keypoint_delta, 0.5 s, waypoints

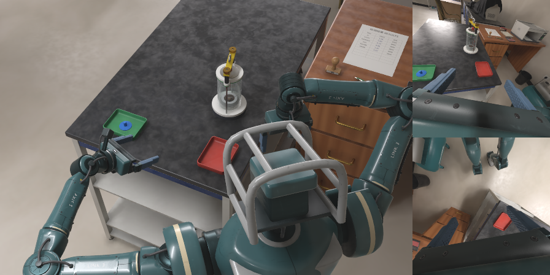R 189 1059 889, 0 100 0, -97 0 -26, 110. L -224 1149 948, 64 42 65, 71 1 -70, 110. Base. Camera 1415, -2 76 65, 100 3 0

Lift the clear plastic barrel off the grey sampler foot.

L500500500 B507459527
